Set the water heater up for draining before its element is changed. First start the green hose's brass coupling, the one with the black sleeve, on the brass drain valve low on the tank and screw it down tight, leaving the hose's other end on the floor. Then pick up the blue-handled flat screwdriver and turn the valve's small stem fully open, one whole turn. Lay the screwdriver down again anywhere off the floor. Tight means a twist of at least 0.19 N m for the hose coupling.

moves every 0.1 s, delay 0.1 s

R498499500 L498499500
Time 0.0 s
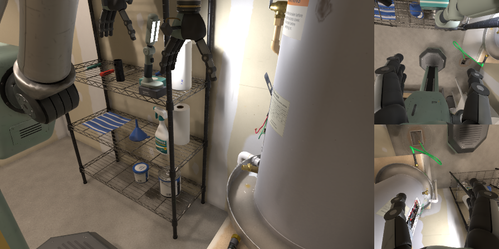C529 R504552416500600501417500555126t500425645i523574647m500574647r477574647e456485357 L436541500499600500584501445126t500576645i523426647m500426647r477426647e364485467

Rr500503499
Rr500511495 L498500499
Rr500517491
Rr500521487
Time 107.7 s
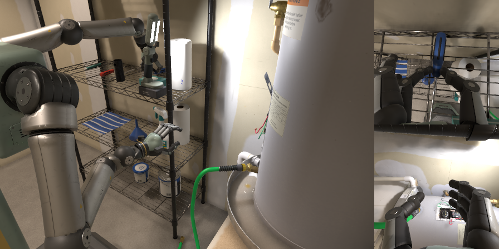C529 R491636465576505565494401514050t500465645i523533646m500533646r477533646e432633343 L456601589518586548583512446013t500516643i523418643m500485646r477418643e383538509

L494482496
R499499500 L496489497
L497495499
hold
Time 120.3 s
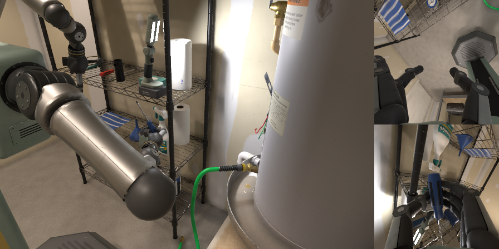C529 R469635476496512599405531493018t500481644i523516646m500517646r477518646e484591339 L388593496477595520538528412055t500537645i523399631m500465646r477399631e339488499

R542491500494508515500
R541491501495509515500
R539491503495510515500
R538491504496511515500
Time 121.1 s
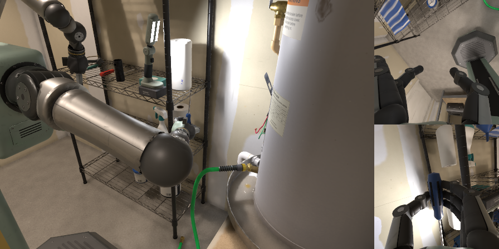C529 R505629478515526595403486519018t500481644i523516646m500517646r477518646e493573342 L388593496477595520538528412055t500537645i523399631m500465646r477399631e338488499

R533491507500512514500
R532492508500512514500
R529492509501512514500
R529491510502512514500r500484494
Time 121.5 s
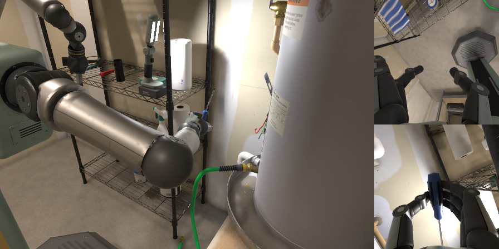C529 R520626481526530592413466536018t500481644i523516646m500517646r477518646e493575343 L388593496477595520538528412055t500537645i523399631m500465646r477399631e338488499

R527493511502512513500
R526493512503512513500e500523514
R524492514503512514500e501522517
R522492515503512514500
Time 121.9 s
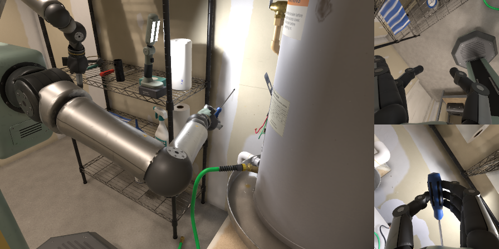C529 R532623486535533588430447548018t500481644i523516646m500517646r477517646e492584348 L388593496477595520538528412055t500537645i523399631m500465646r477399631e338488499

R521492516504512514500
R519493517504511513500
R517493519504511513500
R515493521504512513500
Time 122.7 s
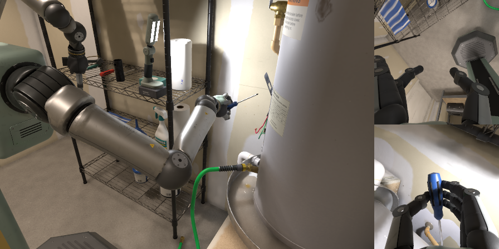C529 R548619503549540577477420556018t500481644i523516646m500517646r477517646e493602371 L388593496477595520538528412055t500537645i523399631m500465646r477399631e338488499

R507494524504513512500
R505495523505513511500
R504495523505514511500
R504495520504515511500
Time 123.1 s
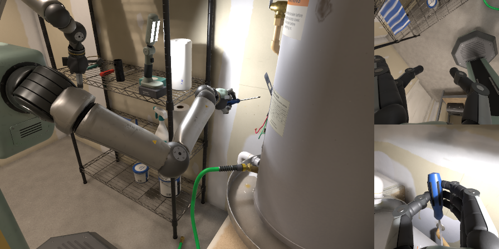C529 R552617514556544570503414552018t500481644i523516646m500517646r477517646e491607388 L388593496477595520538528412055t500537645i523399631m500465646r477399631e338488499

R503496517504515510500
R503497515503515509500
R504498511503516508500
R505499508503517507500
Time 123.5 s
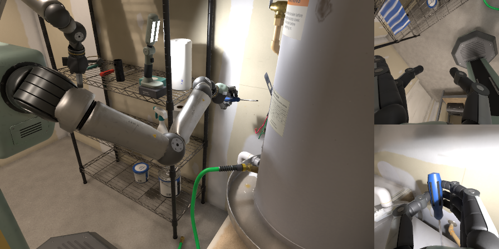C529 R554616521563550559527414544018t500481644i523516646m500517646r477517646e488609403 L388593496477595520538528412055t500537645i523399631m500465646r477399631e338488499

R506500503503517506500
R507500498502517505500
R508501493502518503500
R510500490502518502500
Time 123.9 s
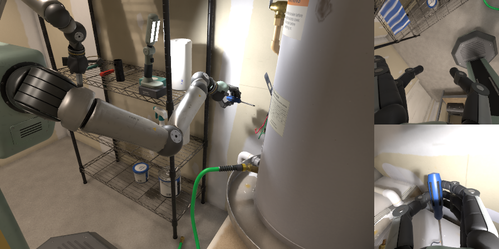C529 R558617521572554544544416531018t500481644i523516646m500517646r477517646e486607412 L388593496477595520538528412055t500537645i523399631m500465646r477399631e338488499

R511501486502518501500
R512501483501518501500
R513501478501519500500
R512500478501517499500
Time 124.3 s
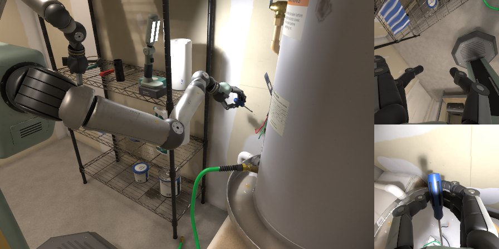C529 R564618515580555524553416516018t500481644i523516646m500517646r477517646e488603416 L388593496477595520538528412055t500537645i523399631m500465646r477399631e338488499

R508499485500511499500
hold
R498498499
hold
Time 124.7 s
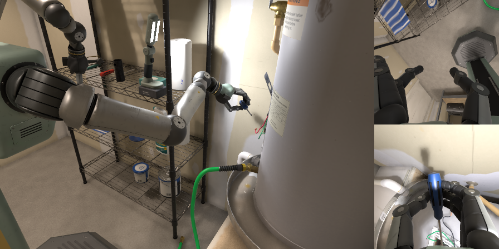C529 R567619509583554513553416508018t500481644i523516646m500517646r477517646e489600417 L388593496477595520538528412055t500537645i523399631m500465646r477399631e338488499

hold
R499501500e501501502 L499503499e501504501
R499507500e501506502 L499508499e501510501
R499514500e500514502 L498515500e501516501
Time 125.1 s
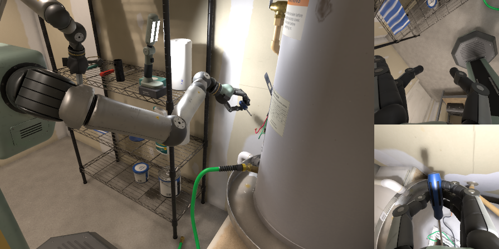C529 R567620509583554513553416508018t500481644i523516646m500517646r477517646e489600416 L388594496477595520538528412055t500537645i523399631m500465646r477399631e338488499

R498519500e499519502 L498520500e501520501
R498523500e499522502 L499524500e503523503
R498524499e499522502 L499526500e504524503
R499521499e499521502 L498522500e502522502
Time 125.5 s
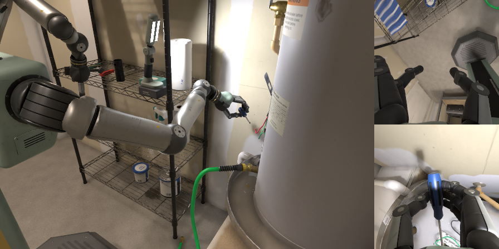C529 R567629509583554513553416508018t500481644i523516646m500517646r477517646e489608416 L388603496477595520538528412055t500537645i523399631m500465646r477399631e339496500

R499519499e499520502 L498520499e501521501
R498517500e500519502 L498517499e500520500
R498518500e500520502 L498519499e500521500
R499518500e499521503 L499520499e500522500
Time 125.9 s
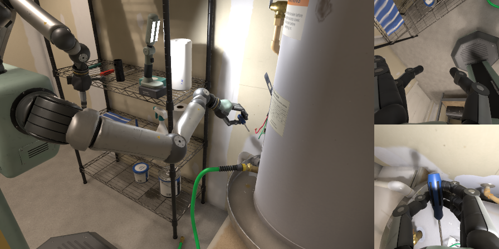C529 R566638509583554513553416508018t500481644i523516646m500517646r477517646e489617416 L388612496477595521538528412055t500537645i523399631m500465646r477399631e339505500

R499521499e499522502 L499522500e502523501
R499520499e499520502 L499521500e501522501
R498518499e500520502 L499520500e501521501
R498517500e499519502 L499519499e501520500
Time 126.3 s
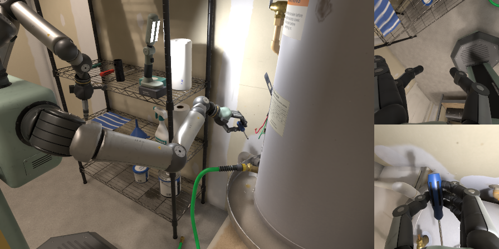C529 R567648509583554513553416508018t500481644i523516646m500517646r477517646e489627416 L388622496477595520538528412055t500537645i523399631m500465646r477399631e339515500

R499518500e499520503 L498519499e500521500
R499520500e499521503 L498520500e500522501
R499518500e500520502 L499519500e500521501
R498514500e500519502 L499515500e499519499
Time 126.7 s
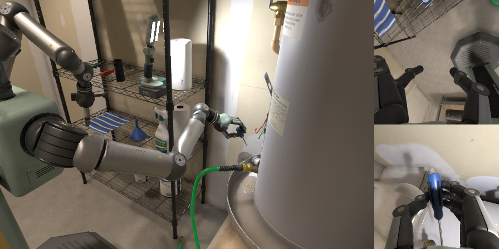C529 R567657509583554513553416508018t500481644i523516646m500517646r477517646e489635416 L388631496477595520538528412055t500537645i523399631m500465646r477399631e339524500

R499507499e500513502 L499509499e498513498
hold
hold
hold
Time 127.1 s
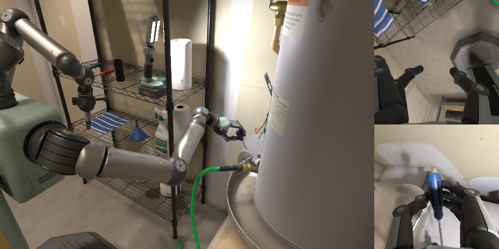C529 R567660509583554513553416508018t500481644i523516646m500517646r477517646e489641416 L388634496477595520538528412055t500537645i523399631m500465646r477399631e338529499

hold
hold
R502508496502501500500
R504518492503502500500
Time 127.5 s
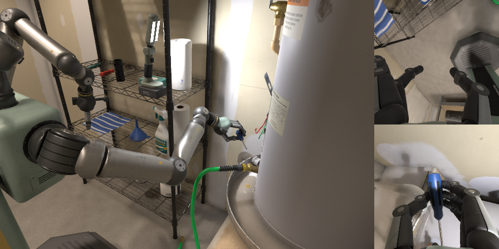C529 R567660509583554513553416508018t500481644i523516646m500517646r477517646e489641416 L388634496477595520538528412055t500537645i523399631m500465646r477399631e338529499

R506522489503502500500
R505519490503501500500
R503515490
R500510492
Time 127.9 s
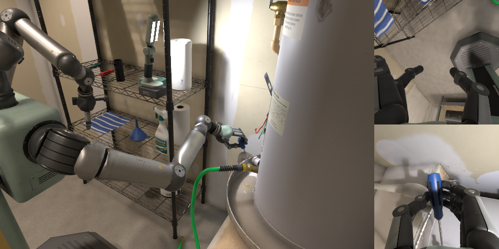C529 R569670505583554514554416503018t500481644i523516646m500517646r477517646e489644413 L388634496477595520538528412055t500537645i523399631m500465646r477399631e339529499

R499504495
hold
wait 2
R499499498
R499498495
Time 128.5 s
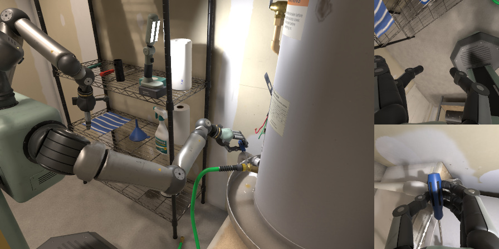C529 R570672503583554514554416503018t500481644i523516646m500517646r477517646e489646411 L388634496477595520538528412055t500537645i523399631m500465646r477399631e339529499

R499498493
R499497494
R499497495
R499498497
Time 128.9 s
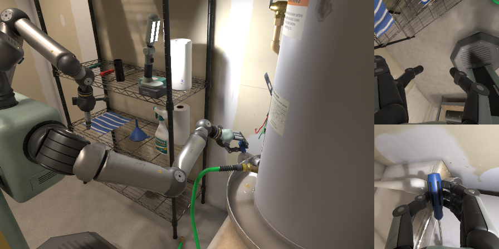C529 R569672501583554514554416503018t500481644i523516646m500517646r477517646e489646408 L388634496477595520538528412055t500537645i523399631m500465646r477399631e339529499

R499499498
hold
R499498498
hold
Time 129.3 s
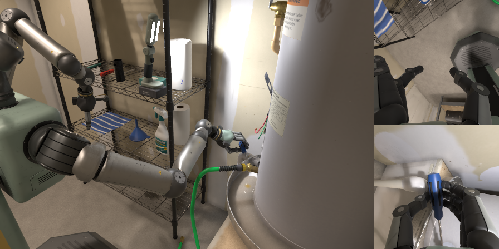C529 R570672500583554514554416503018t500481644i523516646m500517646r477517646e489647407 L388634496477595520538528412055t500537645i523399631m500465646r477399631e339529499

hold
hold
R498498498500500496500
R497498499500499489500
R497499499500498485500
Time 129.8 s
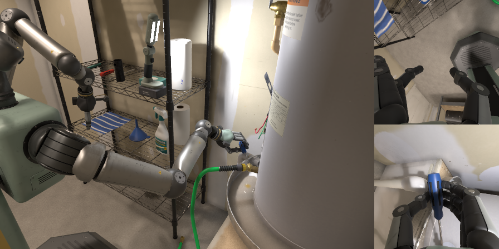C529 R569671500584552514552415503018t500481644i523516646m500517646r477517646e490646407 L388634496477595520538528412055t500537645i523399631m500465646r477399631e339529499

R497500498501498484500
R496501498500498484500
R497500498499498484500m500484494r500483493
R498500499499498484500
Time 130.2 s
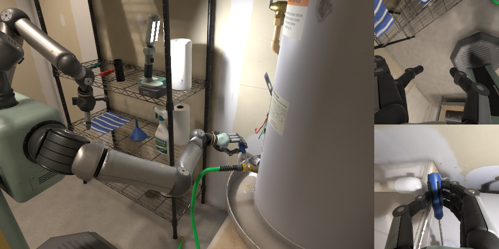C529 R569672500593532517531405504018t500481644i523516646m500517646r477517646e494641404 L388634496477595520538528412055t500537645i523399631m500465646r477399631e339529499

R499501499500498483500
R499500498500499486500
hold
hold
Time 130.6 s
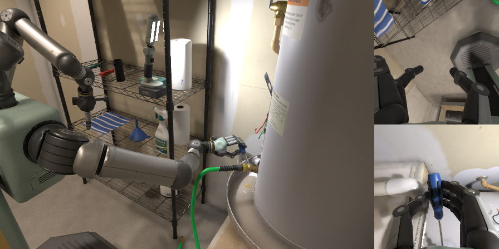C529 R568672500598510520509401506018t500481644i523516646m500517646r477517646e494638409 L388634496477595520538528412055t500537645i523399631m500465646r477399631e339529499

hold
hold
R499498497
R499498495
R499498493500501504500
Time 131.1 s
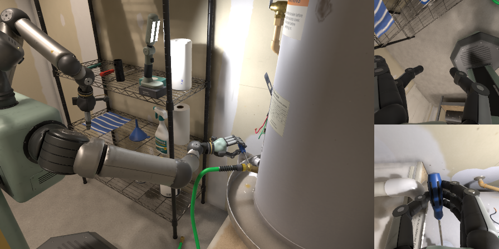C529 R568672500598509520508400506018t500481644i523516646m500517646r477517646e494638409 L388634496477595520538528412055t500537645i523399631m500465646r477399631e339529499

R500497493500502511500
R501496493500503517500 L498499499
R502495492500503519500
R503495492500503519500
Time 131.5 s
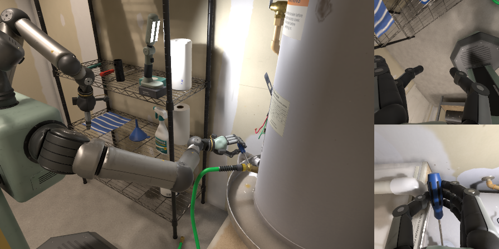C529 R568672500595523519522403506018t500481644i523516646m500517646r477517646e495639405 L388634496477595520538528412055t500537645i523399631m500465646r477399631e338529499

R504496490499504519500r500485495
R504497490499504519500
R504497490499505520500
R505498490499505520500
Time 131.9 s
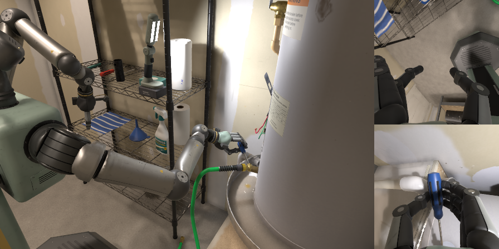C529 R568671500586548516548412505018t500481644i523516646m500517646r477517646e491646403 L388634497477595520538528412055t500537645i523399631m500465646r477399631e338529499

R505499489498505519500
R505499489498504520500
R504498489499504520500
R503497490500504521500
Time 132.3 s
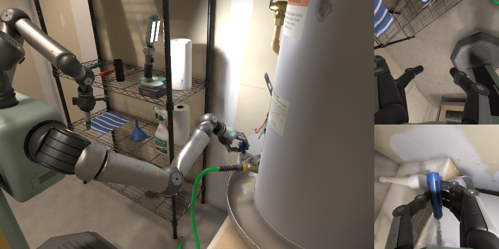C529 R570672500571570512570429503018t500480644i523514646m500516646r477516646e485649414 L388634497477595520538528412055t500537645i523399631m500465646r477399631e338529499

R502498490500504520500
R502497490499504520500
R502498490499503521500
R502497491500503521500
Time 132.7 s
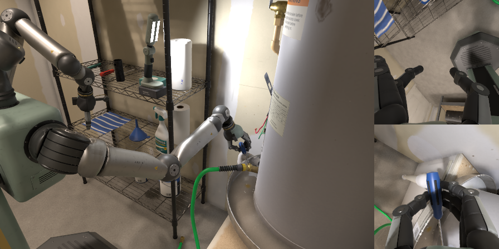C529 R570672499549586511587451499018t500480645i523514645m500516646r477515646e483643426 L388634497477595520538528412055t500537645i523399631m500465646r477399631e338529499

R502498491500503521500
R500497491499502516500
R498497491499501509500
hold
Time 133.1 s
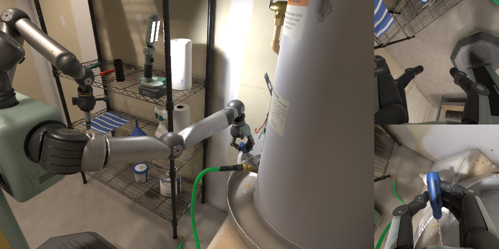C529 R571672499526596511597475496018t500479645i523514645m500516646r477514646e487625435 L388634497477595520538528412055t500537645i523399631m500465646r477399631e338529499

hold
hold
R498498491499500501500
R498498493499500495500
